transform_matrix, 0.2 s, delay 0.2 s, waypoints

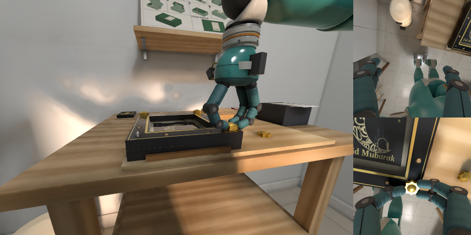R 353 -226 850, 0 0 -100, 7 -100 0, 19, tips 0 -20 130, 12 17 131, -12 15 131. L 359 192 1069, 0 0 -100, 0 -100 0, 126, tips 0 75 145, 12 -74 147, -12 -74 147. Base. Camera 178 -35 926, 91 -36 -22, -37 -93 0
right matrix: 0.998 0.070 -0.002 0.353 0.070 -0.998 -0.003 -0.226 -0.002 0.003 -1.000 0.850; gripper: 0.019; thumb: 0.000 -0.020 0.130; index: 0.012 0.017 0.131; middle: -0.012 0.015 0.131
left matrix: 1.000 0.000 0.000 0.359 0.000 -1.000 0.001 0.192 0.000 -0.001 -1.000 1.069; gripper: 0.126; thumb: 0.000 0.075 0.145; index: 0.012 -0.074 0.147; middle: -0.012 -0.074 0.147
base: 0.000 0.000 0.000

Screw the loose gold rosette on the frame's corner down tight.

right matrix: 0.989 0.146 -0.003 0.354 0.146 -0.989 -0.002 -0.225 -0.004 0.001 -1.000 0.851; thumb: 0.000 -0.022 0.130; index: 0.012 0.018 0.131; middle: -0.012 0.016 0.131
left matrix: 1.000 0.001 0.000 0.359 0.001 -1.000 0.000 0.191 0.000 0.000 -1.000 1.069
base: 0.001 0.000 0.000
